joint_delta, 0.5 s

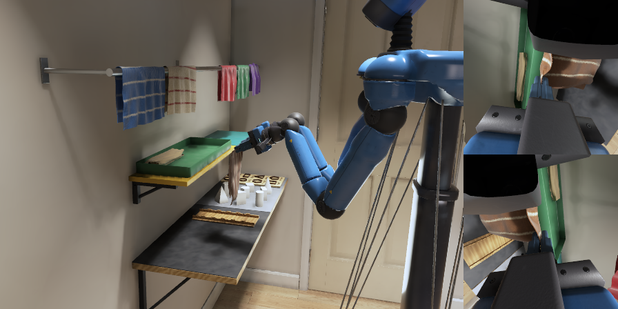R joints 1 10 140 8 -86 -91, 570 -197 1140, 89 12 -43, 44 -1 90, 7. L joints -43 23 118 -28 -82 -67, 573 -100 1138, 88 -19 -44, -44 1 -90, 3. Torso joints 667. Base. Camera 213 1439 1468, 24 -95 -22, -97 -25 2

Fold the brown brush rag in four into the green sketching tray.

R530515497527489487494 L487523477488500507497
